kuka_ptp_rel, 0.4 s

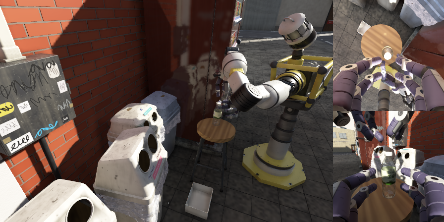R joints 54 -2 -90 106 -5 -24 145, 379 492 693, 10 99 -3, 99 -10 0, 82, tips 29 -53 235, 29 54 235, -29 54 235, -29 -54 235. L joints 14 98 20 136 118 -104 -161, 373 528 843, 3 0 -100, 85 -53 3, 45, tips 29 35 235, 29 -35 234, -29 -35 234, -29 36 235. Torso joints 337. Camera -320 1735 1440, 66 -57 -48, -66 -75 -1

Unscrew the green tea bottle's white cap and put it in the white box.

R: PTP_REL {A1 0.31, A2 -4.22, A3 -0.01, A4 -5.41, A5 -0.35, A6 1.20, A7 0.65}
R: GRIP(78.0)
R: SET_thumb({thumb_x 0.0, thumb_y 1.0, thumb_z 0.1})
R: SET_index({index_x 0.0, index_y -0.2, index_z 0.1})
R: SET_middle({middle_x 0.0, middle_y -0.2, middle_z 0.1})
R: SET_ring({ring_x 0.0, ring_y 0.2, ring_z 0.1})
L: PTP_REL {A1 -2.06, A2 -0.06, A3 -2.12, A4 0.93, A5 -2.16, A6 1.60, A7 3.56}
L: GRIP(45.4)
